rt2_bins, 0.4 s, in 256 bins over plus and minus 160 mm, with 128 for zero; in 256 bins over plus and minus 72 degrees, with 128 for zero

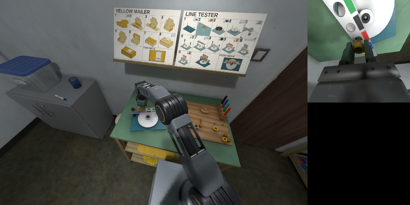R 515 377 139, -1 0 -100, -100 3 1, 28. Base. Camera 17 184 774, 65 15 -74, 22 -98 0

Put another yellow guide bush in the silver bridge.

0 128 128 123 128 128 128 206 128 128 128
